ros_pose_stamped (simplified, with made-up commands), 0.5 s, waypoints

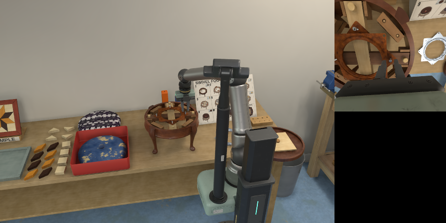R 475 198 227, 0 0 -100, -1 -100 0, 21. Base. Camera -1094 515 1224, 84 -11 -53, -16 -99 -5
pose: {position: {x: 0.4753, y: 0.1982, z: 0.2272}, orientation: {x: 1.000, y: -0.003, z: 0.000, w: 0.000}}
gripper: {position: 0.0210}
base: {forward: 0.0000, left: 0.0000, turn_left: 0.000}

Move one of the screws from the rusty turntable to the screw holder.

pose: {position: {x: 0.4757, y: 0.1980, z: 0.2178}, orientation: {x: 1.000, y: -0.003, z: 0.000, w: 0.001}}
